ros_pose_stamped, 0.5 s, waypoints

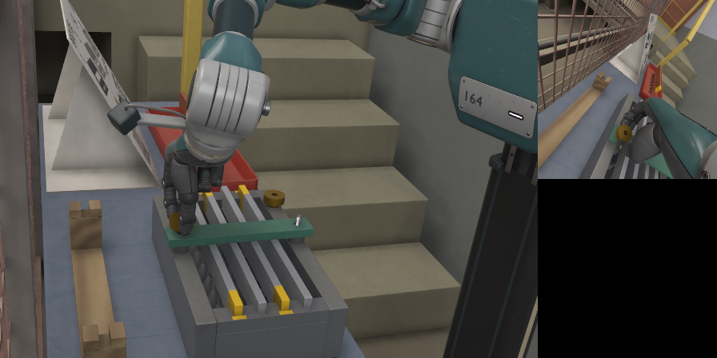R 572 -82 124, 1 0 -100, -32 -95 0, 23, tips 16 27 124, 24 65 125, 6 65 125, -10 41 57, -22 41 52. Base. Camera 967 573 549, -57 -70 -43, -80 59 10
pose: {position: {x: 0.5720, y: -0.0824, z: 0.1237}, orientation: {x: -0.987, y: 0.160, z: -0.003, w: 0.001}}
gripper: {position: 0.0233}
thumb: {thumb_x: 0.0157, thumb_y: 0.0270, thumb_z: 0.1239}
index: {index_x: 0.0241, index_y: 0.0653, index_z: 0.1254}
middle: {middle_x: 0.0055, middle_y: 0.0654, middle_z: 0.1249}
ring: {ring_x: -0.0100, ring_y: 0.0415, ring_z: 0.0568}
little: {little_x: -0.0215, little_y: 0.0412, little_z: 0.0516}
base: {forward: 0.0000, left: 0.0000, turn_left: 0.000}

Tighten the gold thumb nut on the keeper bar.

pose: {position: {x: 0.5724, y: -0.0828, z: 0.1227}, orientation: {x: -0.726, y: 0.688, z: -0.002, w: 0.002}}
gripper: {position: 0.0083}
thumb: {thumb_x: 0.0157, thumb_y: 0.0470, thumb_z: 0.1179}
index: {index_x: 0.0225, index_y: 0.0541, index_z: 0.1223}
middle: {middle_x: 0.0055, middle_y: 0.0564, middle_z: 0.1219}
ring: {ring_x: -0.0104, ring_y: 0.0418, ring_z: 0.0566}
little: {little_x: -0.0210, little_y: 0.0406, little_z: 0.0520}
